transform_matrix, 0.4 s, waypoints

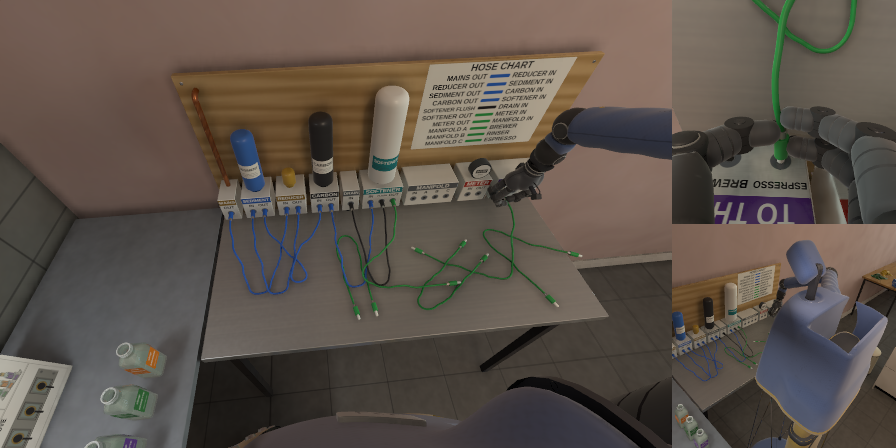R 773 -724 89, 20 -1 -98, 7 100 0, 1, tips 0 -15 159, 15 5 160, -15 13 161. Base. Head -9 51. Camera 131 -23 890, 62 -9 -78, -16 -99 -1
matrix: -0.978 0.067 0.196 0.773 0.066 0.998 -0.008 -0.724 -0.196 0.005 -0.981 0.089; gripper: 0.001; thumb: 0.000 -0.015 0.159; index: 0.015 0.005 0.160; middle: -0.015 0.013 0.161
base: 0.000 0.000 0.000
head: -0.157 0.891

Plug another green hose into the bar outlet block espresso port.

matrix: -0.978 0.066 0.196 0.779 0.066 0.998 -0.009 -0.724 -0.196 0.004 -0.981 0.090; gripper: 0.000; thumb: 0.000 0.005 0.145; index: 0.015 -0.012 0.149; middle: -0.015 -0.005 0.150
base: 0.000 0.000 0.001
head: -0.156 0.891
